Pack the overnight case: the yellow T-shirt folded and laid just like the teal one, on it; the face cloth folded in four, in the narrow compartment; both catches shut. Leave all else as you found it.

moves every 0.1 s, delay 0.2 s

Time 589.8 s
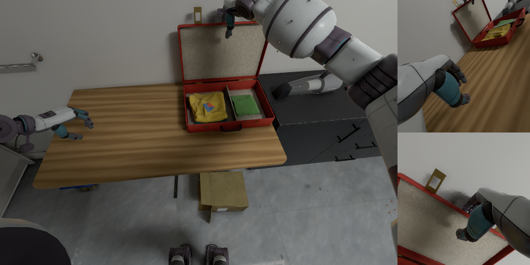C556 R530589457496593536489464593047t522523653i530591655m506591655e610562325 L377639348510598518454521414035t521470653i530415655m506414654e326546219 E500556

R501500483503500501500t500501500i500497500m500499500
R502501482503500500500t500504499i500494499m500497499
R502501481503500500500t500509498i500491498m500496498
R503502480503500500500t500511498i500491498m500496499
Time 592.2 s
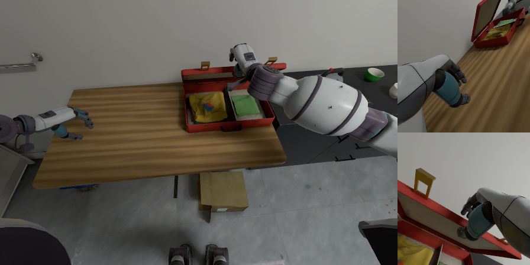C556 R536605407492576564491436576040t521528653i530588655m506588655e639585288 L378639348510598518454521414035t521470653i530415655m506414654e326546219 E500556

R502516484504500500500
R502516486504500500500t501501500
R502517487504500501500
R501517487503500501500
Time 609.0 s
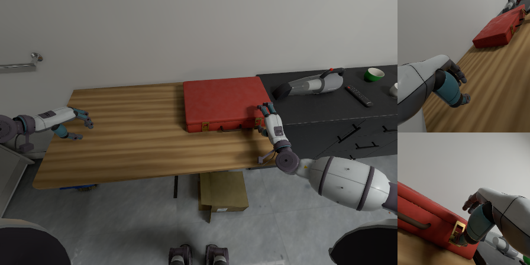C556 R572653376490556582494417555081t521507653i530608655m506609655e654591248 L378639348510598518454521414035t521470653i530415655m506414654e326546219 E500556

R499505507
R499504507
R500504506
R499503506
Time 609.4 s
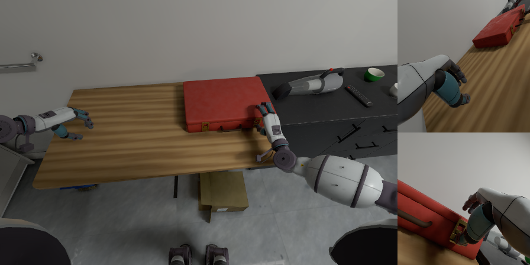C555 R571655379490556582494417556079t522509653i530608655m506609655e652594250 L378639348510598518454521414035t521470653i530415655m506414654e326546219 E500556

R499502506t499496500
R499502506
R500502506t500495500
Rt500495500
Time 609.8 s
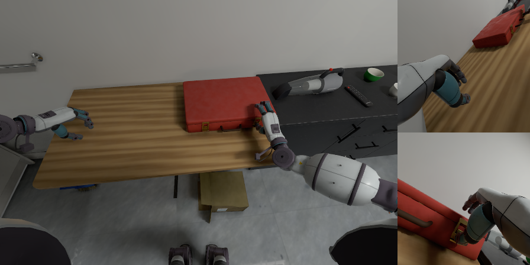C555 R571655381490557582494418556078t521510653i530608655m506609655e651595251 L378639348510598518454521414035t521470653i530415655m506414654e326546219 E500556

R500502503t500494500
hold
R500502501t501492500i500501500m500501500 Lt500501500i500498500m500499500
R501501497t501488500i500504500m500504500 Lt500505500i500495500m500495500
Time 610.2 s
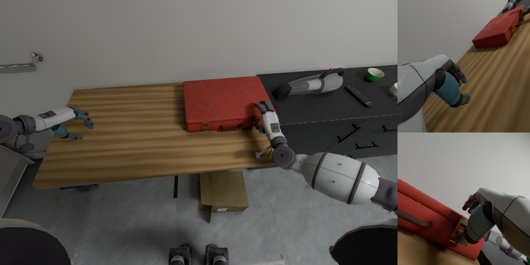C555 R571655382490557582494418556079t521510653i530608655m506609655e651595251 L378639348510598518454521414035t521470653i530415655m506414654e326546219 E500556

R502499491t501483499i500508500m500508500 Lt500508500i500492500m500492500
R502497486t501480499i500508500m500508500 Lt500511500i500490500m500490500
R503497482t500479498 Lt500512500i500489500m500489500
R504492483499499499500t500498500 Lt500512500i500489500m500489500
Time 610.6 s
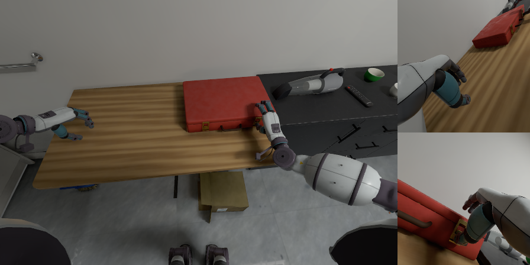C556 R572655380490556582494417556085t522507654i530612655m506612655e652594250 L378639348510598518454521414043t521473653i530410655m506410654e326546219 E500556

R505489484497498499500t499507501 Lt500512500i500489500m500489500
R506488485495497499500 Lt500512500i500489500m500489500
R508487484494497499500t500505500 Li500492500m500492500
R510485484494496499500
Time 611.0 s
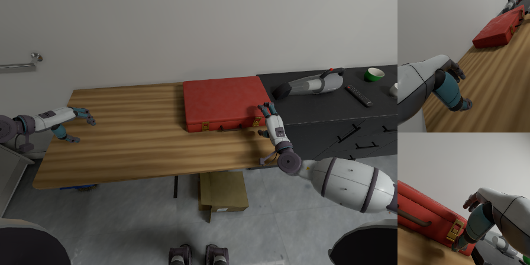C555 R573652373490558581492418557104t522493653i530617655m506617655e656589246 L377639348510598518454521414071t521487653i530397655m506396655e326546219 E500556

R510484484494496499500t500501500
R512482486493496499500
R513480487493496499500
R514479489494496499500
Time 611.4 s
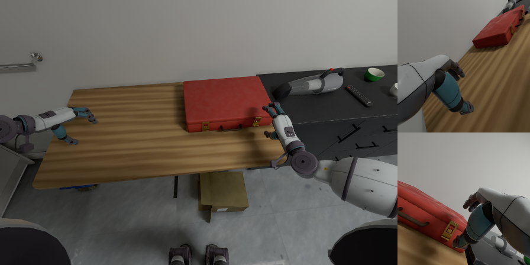C556 R577646366487565575488424564099t522498653i530617655m506617655e662577242 L378639348510598518454521414087t521496653i530389655m506389655e326546219 E500556

R515480490494497499500
R515480492494497499500
R515479493494497499500
R514480495495497499500
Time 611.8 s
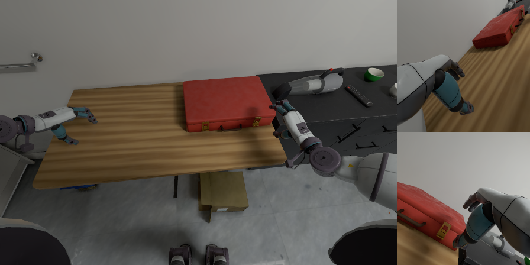C556 R582638361485572568483430570099t522498653i530617655m506617655e667561237 L378639348510598518454521414087t521496653i530389655m506389655e326546219 E500556

R513481496495497499500
R512483497496497499500
R511485499496498499500
R507491500498499500500
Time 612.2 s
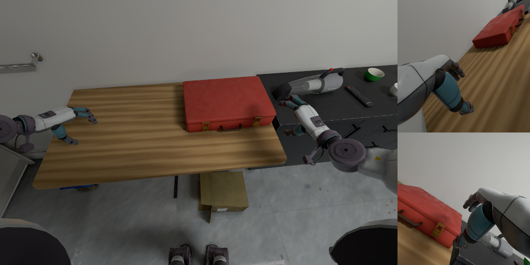C555 R588630358483577562479436574099t521498653i530617655m506617655e670548233 L378639348510598518454521414087t521496653i530389655m506389655e326546219 E500556

hold
hold
hold
hold
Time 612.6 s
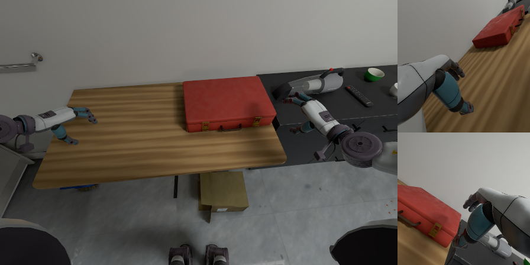C555 R591626358482579559478439576099t521498653i530617655m506617655e670542232 L378639348510598518454521414087t521496653i530389655m506389655e326546219 E500556

hold
hold
hold
hold
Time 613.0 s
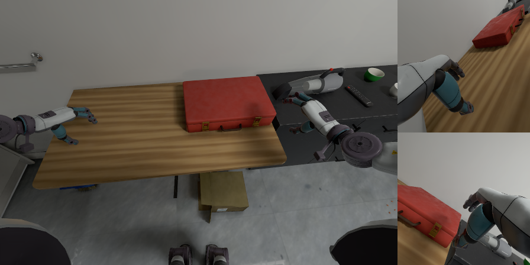C556 R591626358482579559478438576099t521498653i530617655m506617655e670542231 L377639348510598518454521414087t521496653i530389655m506389655e326546219 E500556

hold
hold
hold
hold
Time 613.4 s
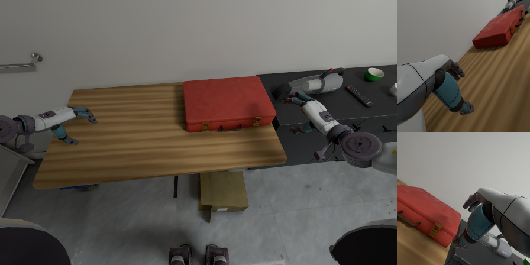C556 R591626358483579559478438575099t521498653i530617655m506617655e670542231 L377639348510598518454521414087t521496653i530389655m506389655e326546219 E500556

hold
hold
hold
hold
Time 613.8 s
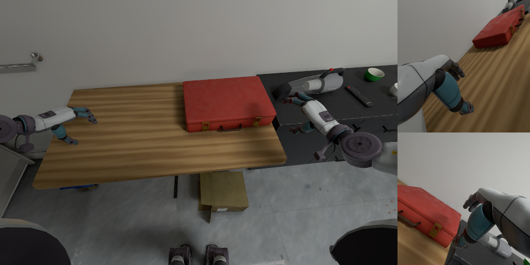C556 R591626358483579559478438575099t521498653i530617655m506617655e670542232 L377639348510598518454521414087t521496653i530389655m506389655e326546219 E500556

hold
hold
hold
hold
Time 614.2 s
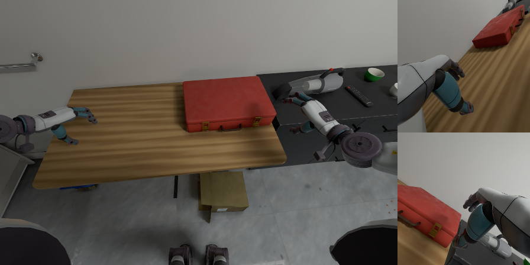C556 R591626358483579559478438575099t521498653i530617655m506617655e670542232 L377639348510598518454521414087t521496653i530389655m506389655e326546219 E500556

done
